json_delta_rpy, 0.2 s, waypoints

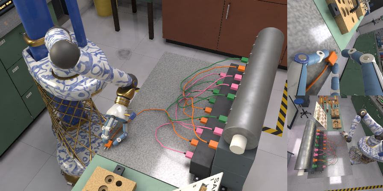R 490 -73 822, 41 -77 -48, -65 -62 44, 34, tips 0 -25 146, 22 13 146, -22 13 146. Base. Camera 1103 -331 1754, -55 40 -73, 64 77 -6

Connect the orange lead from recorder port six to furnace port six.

{"arm": {"position": {"x": -0.2, "y": 0.1, "z": -1.1}, "rotation": {"roll": 0.1, "pitch": 0.2, "yaw": 0.1}, "grip": 0.19, "thumb": {"thumb_x": 0.0, "thumb_y": 4.5, "thumb_z": 0.0}, "index": {"index_x": -4.5, "index_y": -2.5, "index_z": 0.0}, "middle": {"middle_x": 4.5, "middle_y": -2.5, "middle_z": 0.0}}}
